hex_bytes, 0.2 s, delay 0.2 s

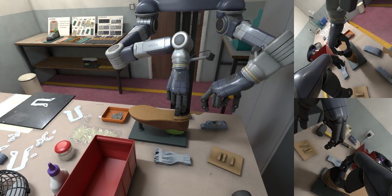R 110 396 512, 0 100 0, -23 0 -97, 22, tips 16 30 123, 23 67 125, 6 67 124, -10 40 65, -21 39 59. L 226 359 449, 0 100 0, 97 0 -24, 66, tips 15 -6 124, 24 -87 125, 6 -87 125, -10 -40 66, -22 -39 60. Base. Camera 566, -3 56 82, 100 6 0

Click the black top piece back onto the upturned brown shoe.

802800859800800800AF88008008008008008008008008008008008008008008008008008008008008004E0800800800800800800800800800800800800800800800800800800
